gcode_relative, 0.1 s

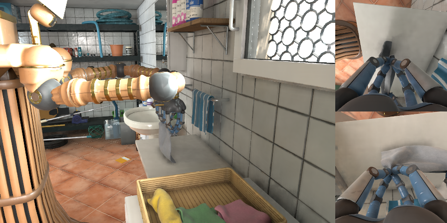R 664 -51 181, 0 0 -100, 80 60 0, 7, tips 0 -11 179, 18 0 177, 2 15 177, -13 4 179. L 673 140 181, 1 0 -100, 69 72 1, 5, tips 0 5 179, 11 -3 179, -2 -20 177, -19 1 178. Base. Camera 252 -1242 611, 29 92 -25, 95 -30 -1

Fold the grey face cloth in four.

T1 G91 G1 X-10.0 Y0.3 Z-6.6 A0.0 B0.0 C0.0 S0.0
T2 G91 G1 X-10.0 Y0.3 Z-6.2 A0.0 B0.0 C0.0 S0.0
